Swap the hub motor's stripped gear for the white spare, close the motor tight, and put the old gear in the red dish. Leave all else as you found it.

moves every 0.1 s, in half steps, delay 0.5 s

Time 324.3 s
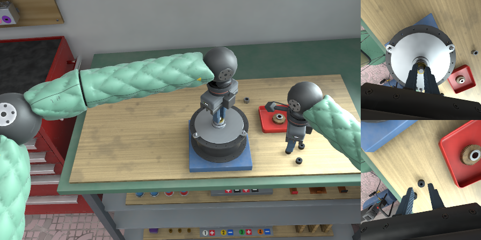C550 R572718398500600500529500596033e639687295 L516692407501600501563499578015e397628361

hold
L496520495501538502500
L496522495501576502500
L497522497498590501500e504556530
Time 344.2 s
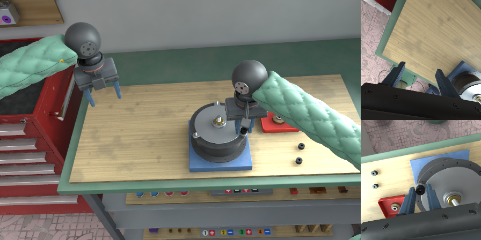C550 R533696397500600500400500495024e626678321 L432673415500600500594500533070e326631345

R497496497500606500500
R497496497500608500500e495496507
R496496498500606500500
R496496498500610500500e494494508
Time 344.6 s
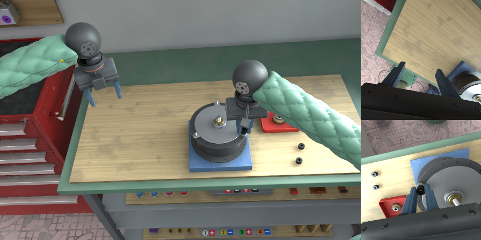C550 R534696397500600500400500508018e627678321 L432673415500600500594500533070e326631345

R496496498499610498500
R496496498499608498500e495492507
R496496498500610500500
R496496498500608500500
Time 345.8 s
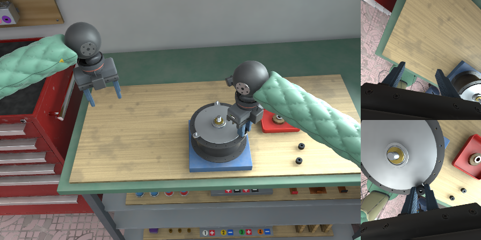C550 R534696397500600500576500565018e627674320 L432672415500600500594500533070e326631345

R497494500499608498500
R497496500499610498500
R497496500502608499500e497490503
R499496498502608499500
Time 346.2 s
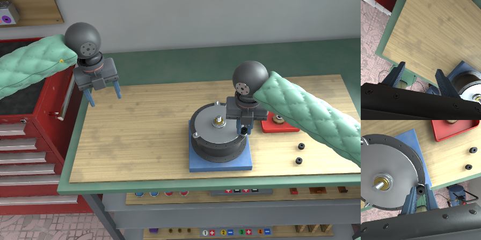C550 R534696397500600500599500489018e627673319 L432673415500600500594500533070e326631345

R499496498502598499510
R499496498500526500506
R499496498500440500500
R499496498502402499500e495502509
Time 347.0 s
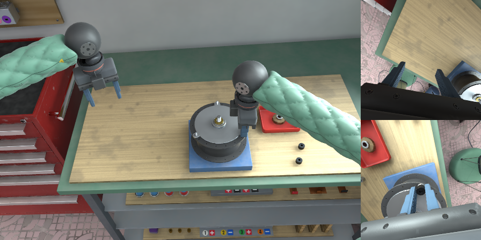C550 R534696397500600500493500400020e627671318 L432673415500600500594500533070e326631345

R499496498500390500500e495502509
R497496497500392500500
R497496497500392500500
R499498498500394500500
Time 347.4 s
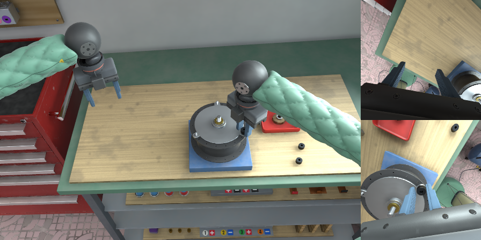C550 R534696397500600500568500427024e627672319 L432672415500600500594500533070e326631345

R499496498500394500500e496504508
R497496497500392500500
R497496497500392500500
R499498498500394500500e498504507
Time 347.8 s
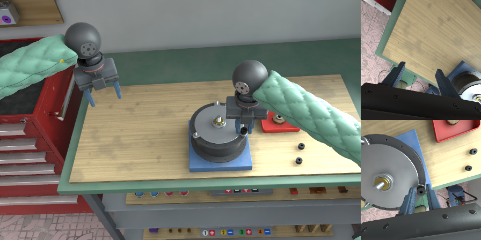C550 R534696398500600500600500491024e627673319 L432673415500600500594500533070e326631345

R499496498500394500500
R497496497500394500500
R497496497501392502500
R499496498501394502500e496510508
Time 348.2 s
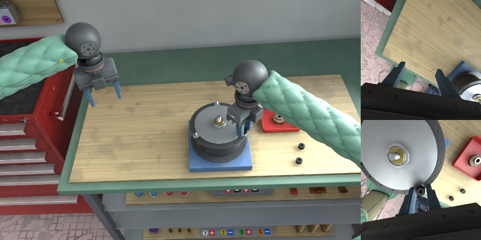C550 R534696397500600499567500574024e627674320 L432673415500600500594500533070e326631345

R500496497500392500500
R497496497500392500500e496504508
R497498497500394500500
R497496497500394500500
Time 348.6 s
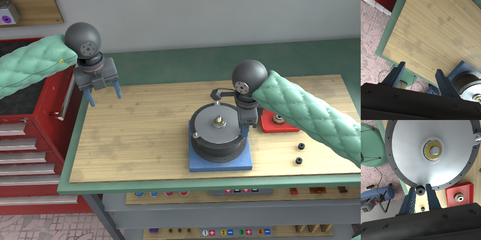C550 R534696398500600499503501600024e626676321 L432672415500600500594500533070e326631345

R497498497500392500500e496506508
R499496498501392502500
R499496498501396502500
R497496497500432500500
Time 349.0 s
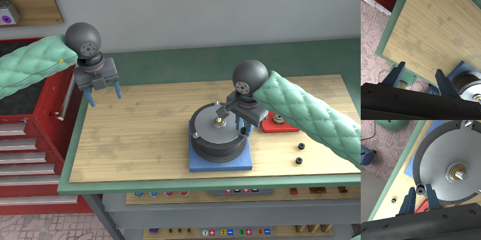C550 R534696398500600499421500562024e627677321 L432672415500600500594500533070e326631345

R497496497500476500500
hold
hold
R499498498502546499476e497498505
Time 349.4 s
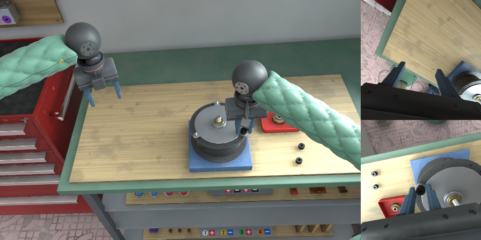C550 R534696398500600500401500486024e626678321 L432673415500600500594500533070e326631345

R499498498502592499500
R497496497500606500500e495496507
R497496497500610500500
R497496497500610500500e495494507
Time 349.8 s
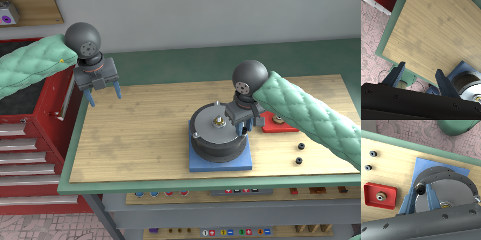C550 R534696397500600500410500457024e626679322 L432673415500600500594500533070e326631345

R497496497500608500500
R497496497500608500500e495490504
R496496498500608500500
R496496498500608500500
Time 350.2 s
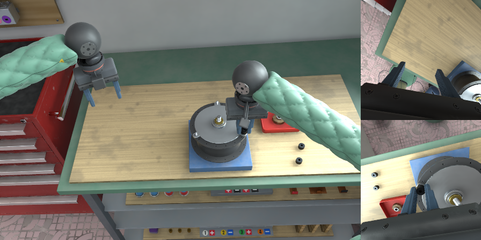C550 R534696398500600500400500510019e626678321 L432673415500600500594500533070e326631345

R496496498500608500500
R496496498500606500500e495494507
R496496498500610500500
R496496498500610500500
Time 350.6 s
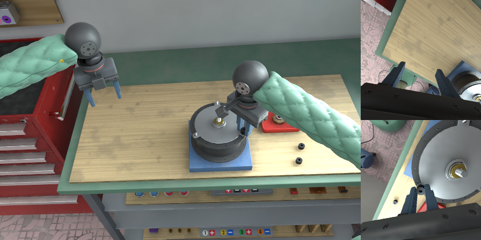C550 R534696397500600500440500580019e627677321 L432673415500600500594500533070e326631345

R494496499500608500500e495492507
R496496501500610500500
R496496501500608500500
R496496501500608500500e497494505
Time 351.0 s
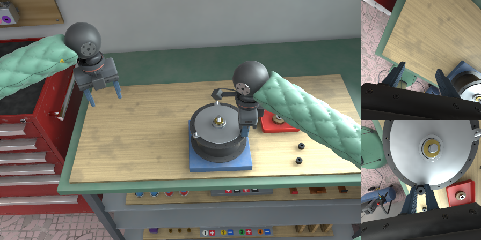C550 R534696397500600500517500599019e627676320 L432672415500600500594500533070e326631345

R496496501500606500500
R497496500502608499500
R498496501502610499500e495496507
R497496500502610499500
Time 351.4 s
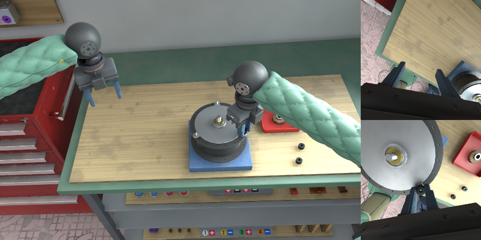C550 R534696397500600500584500554019e627674320 L432672415500600500594500533070e326631345

R496496498500606500500
R496496498501586502500e497494503
R496496498503562500500
R496496498500544500500
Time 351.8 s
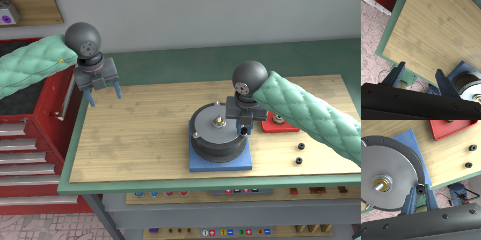C550 R534696397500600499599500485019e627673320 L432672415500600500594500533070e326631346

R496496498500530500500
R497496500500516500500
R497496500500506500500
hold
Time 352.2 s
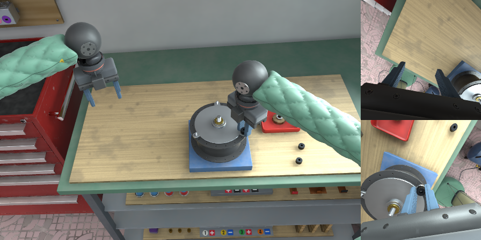C550 R534696397500600500554500416019e627672319 L432673415500600500594500533070e326631345

hold
R499496498500500500500
hold
hold
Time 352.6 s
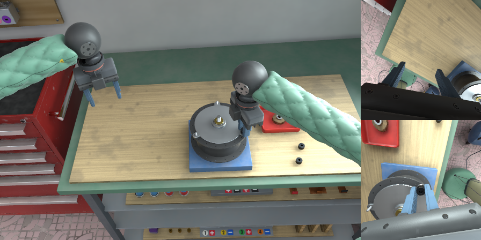C550 R534696397500600500533500406018e627671319 L432672415500600500594500533070e326631345

hold
R499496498500500500513
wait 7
R497494497
R497490497
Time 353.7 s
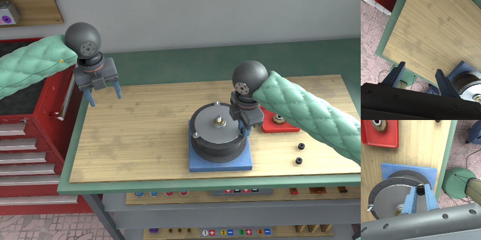C550 R534696397500600499532499405018e627671319 L432673415500600500594500533070e326631345

R497484497502494499500
R496476498502478499500
R502470499500460500500
R517464499500446500500
R540470501500438500500
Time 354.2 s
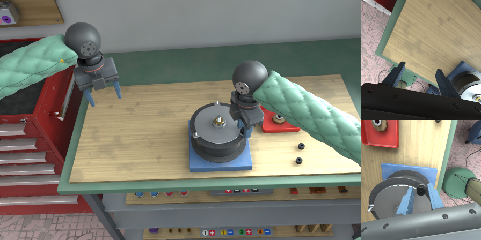C550 R534696397500600499532499405031e627671319 L432673415500600500594500533070e326631345

R562488503500436500500e515512475
R582510505500434500500
R598528505500434500500
R602544507500434500500
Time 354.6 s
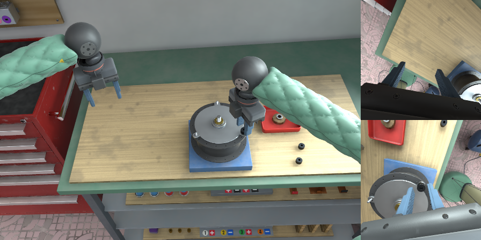C550 R534692397500600500547500412031e626671319 L432673415500600500594500533070e326631345

R602554507500432500500
R593558506500434500500
R583560504502434499500
R569558505502434499500
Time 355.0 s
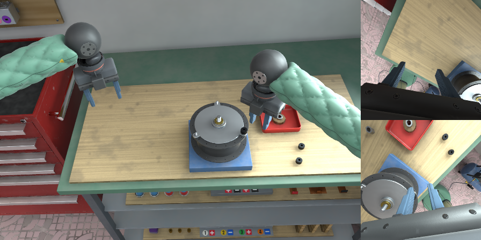C550 R547690399500600500583500444031e630674312 L432673415500600500594500533070e326631345

R554552502500434497500
R537546501502438499500
R520538499500448500500
R510524500500462500500
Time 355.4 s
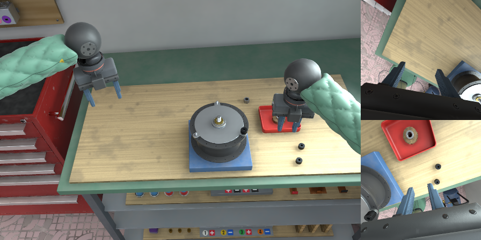C550 R569702401499600499600501491031e637682300 L432672415500600500594500533070e326631345

R502510499500480500500
hold
hold
R497502497
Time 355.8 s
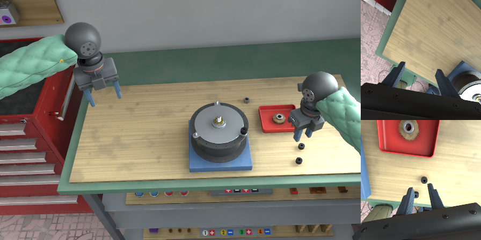C550 R582714402500600500592500539031e639687293 L432673415500600500594500533070e326631345

R499508498e496496508
R499516498e498496507
R499520498502500499500
R500526497
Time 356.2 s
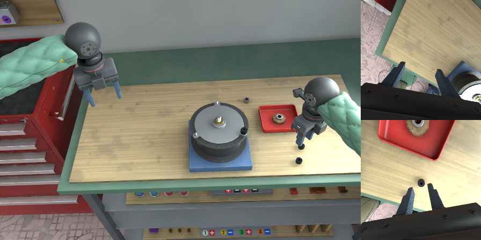C550 R583718402500600500584501555031e640688291 L432673415500600500594500533070e326631345

R499526498
R499520498
R497510497
R497502497
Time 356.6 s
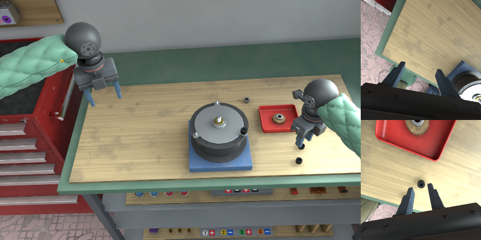C550 R583721402500600500584501554031e640687291 L432672415500600500594500533070e326631345

hold
R499496498500500500469
hold
hold
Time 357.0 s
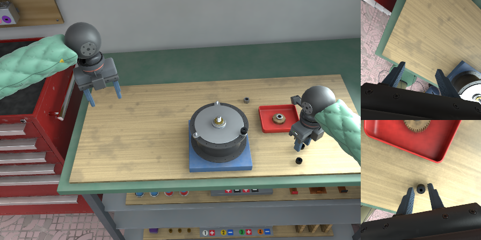C550 R583727402500600500584500555031e640688290 L432673415500600500594500533070e326631345

hold
hold
hold
R497492497
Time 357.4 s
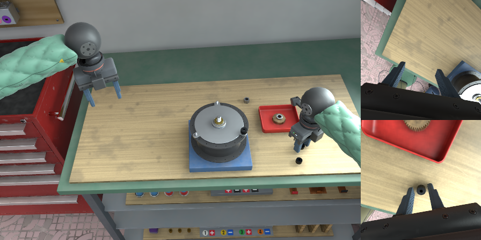C550 R583727402500600500584500555030e640688290 L432672415500600500594500533070e326631345

R497488497500496500500
R499482498500482500500
R499476498500464500500
R499470498500448500500
R499462498500438500500
R494448499500434500500
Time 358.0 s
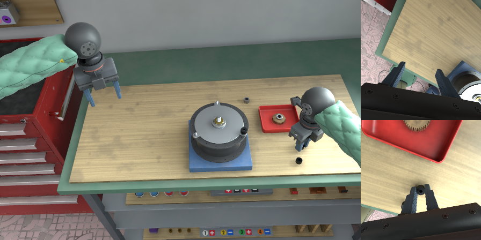C550 R583727402500600500584500555018e640688290 L432673415500600500594500533070e326631345

R488436502500434500500
R475426507500434500500e486478540
R459418513500434500500e482470551
R437416521502432499500e473464568
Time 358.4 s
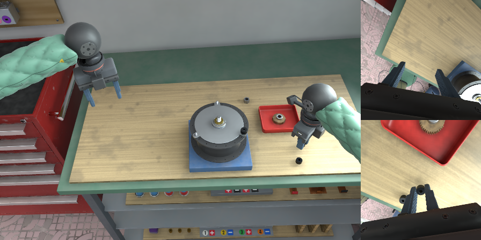C550 R583724402500600500572500570018e640688291 L432673415500600500594500533070e326631345

R420424529500434500500
R409434534500434500500
R403444536500432500500
R398456537500432500500
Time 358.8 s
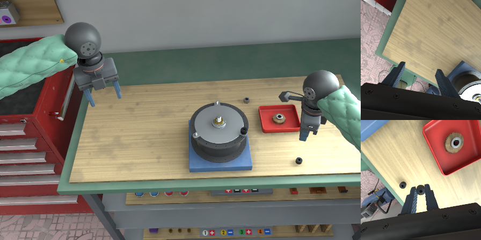C550 R581711403500600500523501597018e639685295 L432673415500600500594500533070e326631345

R395464539500434500500
R395472539501434502500e443472585
R394480538501434502500e439474584
R398488537501434502500e438484582
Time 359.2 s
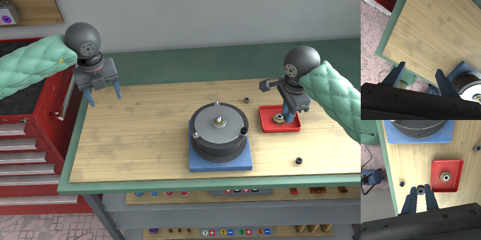C550 R565694409500600500473500596018e632677310 L432673415500600500594500533070e326631345

R406498533500434500500e440492575
R420506529500434500500e447494562
R435512522501436502500
R455516514501444502500
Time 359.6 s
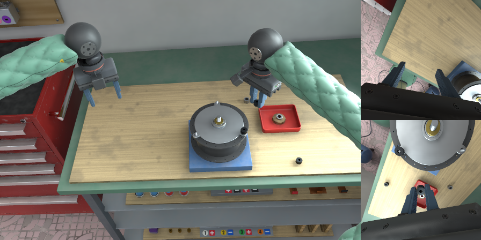C550 R543687418500600499429501570018e621671328 L432673415500600500594500533070e326631345

R477518506501456502500
R488512502500474500500
R496504498
hold
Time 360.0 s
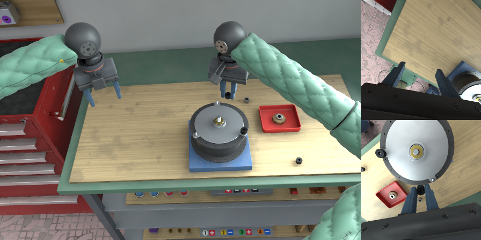C550 R522687426501600499404501527018e609667343 L432673415500600500594500533070e326631345

hold
hold
hold
hold
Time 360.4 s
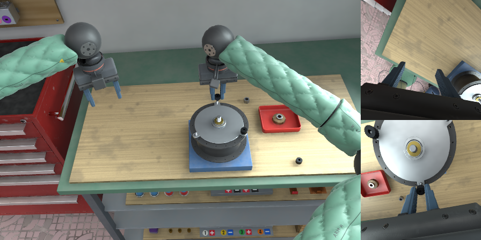C550 R516691429500600499400500494018e606669347 L432673415500600500594500533070e326631345

hold
R499496496
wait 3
R499498498500490500500
R499502498500476500500
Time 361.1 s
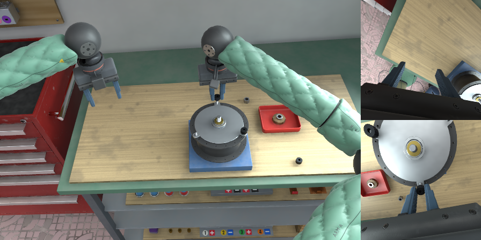C550 R516691429500600499400500493018e606669347 L432673415500600500594500533070e326631345

R497506497501466502500
R497506497501462502500e497508505
R499506496502462499500
R497504497502462499500
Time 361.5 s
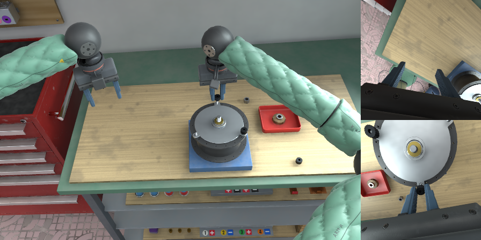C550 R516691429500600499400500492018e606669347 L432673415500600500594500533070e326631345

R497508497500472500500
R499508498500486500500
R499504498
hold
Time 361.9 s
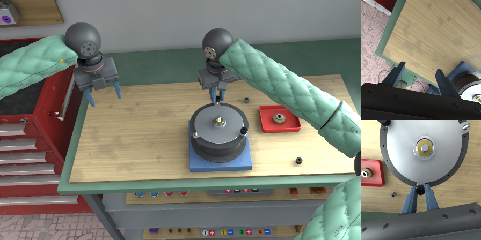C550 R516693429500600500404499471018e606671347 L432673415500600500594500533070e326631345

hold
R500498497500548500500e494494505
R500498497500594500500
R500498497499610498500
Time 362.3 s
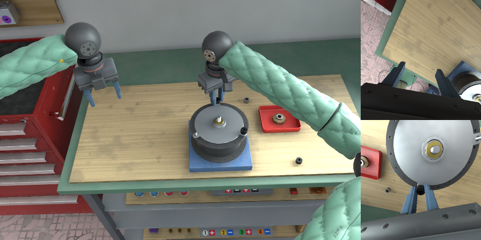C550 R516695429500600500413500451018e607672347 L432673415500600500594500533070e326631345

R499498496499610498500e494494505
R499498496500610500500
R499498496499612498500
R499498496499612498500e492490506
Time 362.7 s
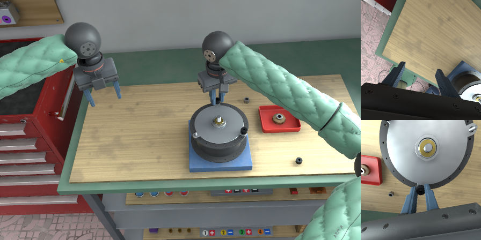C550 R516695429500600500403500474018e607671347 L432673415500600500594500533070e326631345

R499498496500610500500
R499498496500612500500
R500498497499612498500e492494506
R497498497499610498500
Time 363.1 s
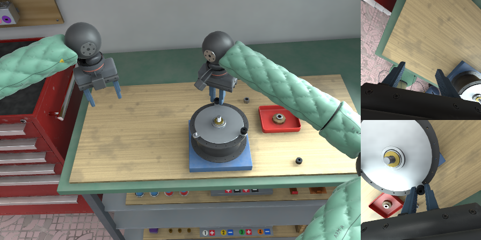C550 R516695429500600500416500555018e607670346 L432673415500600500594500533070e327631345

R497498497500612500500e492492506
R499498498500612500500
R500498497500610500500e492492506
R499498498500610500500
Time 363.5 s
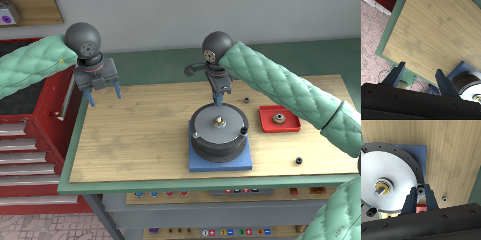C550 R516695429500600500484500599018e607668345 L432673415500600500594500533070e326631345

R499498498500610500500e491492508
R499498498500610500500
R499498498500610500500e493488504
R499498498500608500500
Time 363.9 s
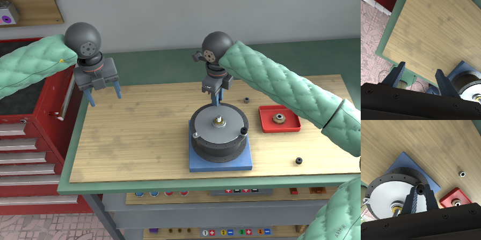C550 R516695428500600500563500578018e607665345 L432672415500600500594500533070e326631345

R499498498500610500500
R499498498500610500500e492492506
R500498497500610500500
R500498497500610500500e493488504
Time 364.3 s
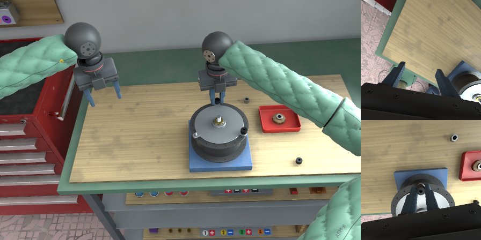C550 R516695428500600500600500505018e607663344 L432673415500600500594500533070e326631345

R500498497500610500500
R500498497500610500500
R500498497500594500510e491488505
R500498497500520500506
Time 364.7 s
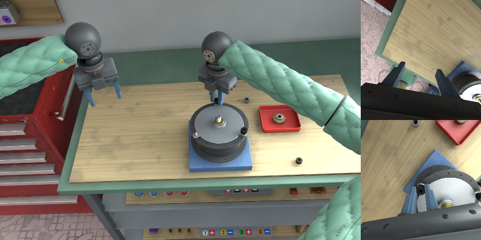C550 R516695428500600500571500429018e607660343 L432672415500600500594500533070e326631345

R500498497500436500500
R499496498500400500500
R496496498500392500500e491512515
R496496498500392500500
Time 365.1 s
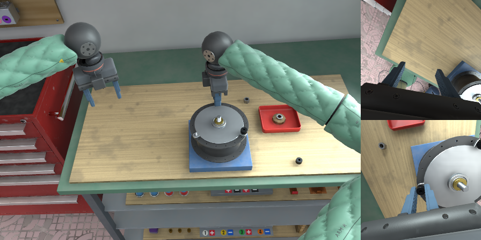C550 R516695429500600500506500400018e607658342 L432673415500600500594500533070e326631345

R497494497502390499500
R499496496502394499500e493516514
R497498497500392500500
R499496498500392500500e493510511
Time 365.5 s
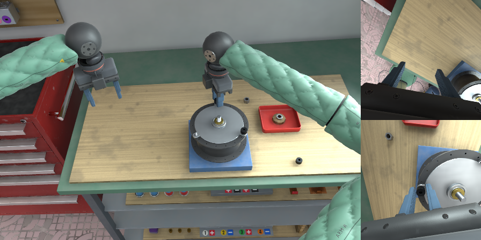C550 R516696429500600500540500408024e607659342 L432673415500600500594500533070e327631345

R499498498500392500500
R497496497500392500500
R497498497500394500500e490516516
R499496498500392500500
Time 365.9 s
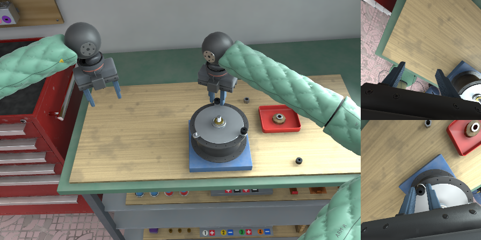C550 R516695428500600500594500467024e607661343 L432672415500600500594500533070e326631345

R499496498500390500500e492510512
R499498498500394500500
R497494497502392499500
R497496497502392499500e492512512
